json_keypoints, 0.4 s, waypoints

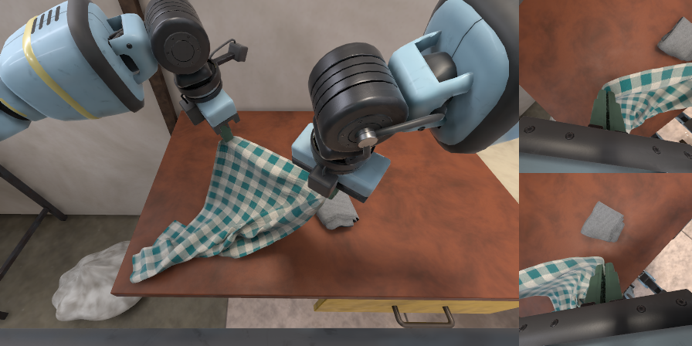R 403 -118 1026, 22 -16 -96, -63 -78 -1, 3. L 540 69 1032, 22 -17 -96, -83 -55 -9, 1. Base. Head 0 50. Camera 175 0 1342, 64 0 -77, 0 -100 0
{"right": {"points": [376.4, -97.9, 1141.6, 410.5, -108.6, 1026.5, 395.9, -126.6, 1026.1]}, "left": {"points": [513.9, 88.5, 1146.9, 531.5, 62.6, 1030.6, 549.2, 74.5, 1032.6]}, "base": [0.0, 0.0, 0.000], "head": [-0.001, 0.873]}

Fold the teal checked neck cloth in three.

{"right": {"points": [390.3, -116.0, 1228.8, 432.6, -120.4, 1115.9, 421.6, -143.9, 1115.6]}, "left": {"points": [488.9, 105.9, 1234.7, 518.7, 80.9, 1120.7, 531.1, 97.9, 1122.1]}, "base": [0.0, -0.1, 0.000]}
